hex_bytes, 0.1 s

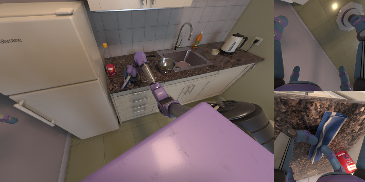R -75 592 679, -37 92 15, -85 -40 35, 19, tips 0 -19 163, 146 0 158, 0 19 163, -146 0 158. L -563 328 87, 0 100 0, 87 0 50, 195, tips 0 110 179, 110 0 179, 0 -110 179, -110 0 179. Camera 617, 0 75 66, 100 0 0

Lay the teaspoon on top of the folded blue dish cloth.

7FB7CA7F88CB81A7D2E71800800800800800800800800800800800800800800800800800800000800800800800800800800800800800800800
